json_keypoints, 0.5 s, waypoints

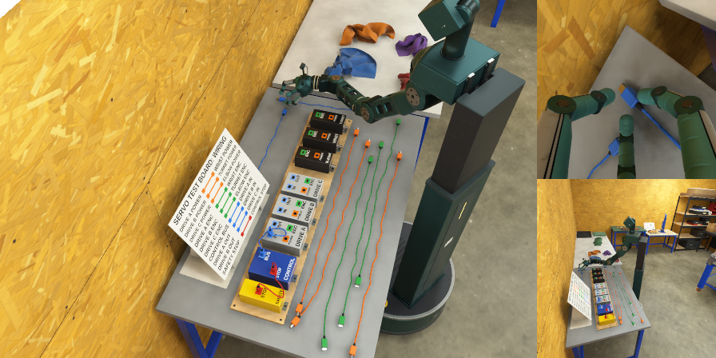R 730 31 33, 61 42 -67, -55 -38 -74, 32, tips 0 -24 153, 21 12 152, -21 12 152. Base. Camera -548 1128 1556, 50 -38 -78, -65 -76 -5
{"arm": {"points": [656.2, -19.2, 113.6, 743.9, 41.2, 52.4, 715.1, 21.5, 13.8], "thumb": [0.0, -24.3, 152.6], "index": [20.9, 12.1, 152.4], "middle": [-21.2, 12.2, 152.4]}, "base": [0.0, 0.0, 0.000]}

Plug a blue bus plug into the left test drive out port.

{"arm": {"points": [665.6, -11.8, 100.2, 750.9, 46.5, 35.6, 727.1, 30.3, 3.8], "thumb": [0.0, -19.0, 152.6], "index": [16.8, 10.0, 152.4], "middle": [-17.2, 10.2, 152.3]}, "base": [-0.1, 0.0, 0.001]}
